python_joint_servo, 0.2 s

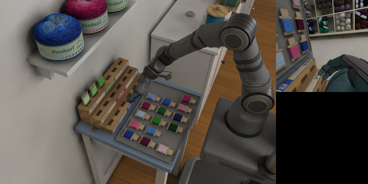R joints -9 22 -17 117 -99 -50 8, 508 80 110, 58 6 -81, -7 100 3, 43, tips 13 12 104, 18 67 106, 4 67 106. Torso joints 541. Base. Camera 184 726 922, 28 -61 -74, -91 -42 0
arm.servo_j([-0.166, 0.380, -0.300, 2.040, -1.720, -0.877, 0.133])
arm.gripper.move(0.043)
arm.move_thumb(0.013, 0.012, 0.104)
arm.move_index(0.018, 0.067, 0.106)
arm.move_middle(0.004, 0.067, 0.106)
torso.move(0.541)
base.move(0.000, 0.000, 0.000)

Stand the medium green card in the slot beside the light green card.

arm.servo_j([-0.206, 0.368, -0.330, 2.053, -1.916, -0.918, 0.411])
arm.move_thumb(0.013, 0.011, 0.104)
arm.move_middle(0.004, 0.068, 0.106)
